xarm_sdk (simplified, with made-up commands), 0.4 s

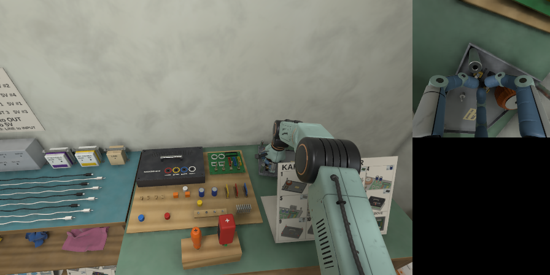R 687 -110 31, 15 -3 -99, 97 -21 15, 14, tips 0 -14 131, 13 8 133, -13 8 132. Base. Camera 53 209 762, 76 -1 -66, -2 -100 0
arm.set_servo_cartesian([686.6, -109.9, 30.9, 171.4, -0.1, 77.5])
arm.set_gripper_position(81)
arm.move_thumb(0.0, -13.6, 130.6)
arm.move_index(13.3, 7.8, 132.7)
arm.move_middle(-13.2, 7.8, 132.3)
base.move(0.0, 0.0, 0.0)

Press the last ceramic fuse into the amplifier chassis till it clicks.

arm.set_servo_cartesian([687.2, -110.0, 57.4, 171.4, -0.1, 77.5])
arm.set_gripper_position(90)
arm.move_thumb(0.0, -15.6, 133.6)
arm.move_index(13.6, 7.8, 132.9)
arm.move_middle(-13.3, 7.9, 132.2)
base.move(0.2, -0.1, 0.0)
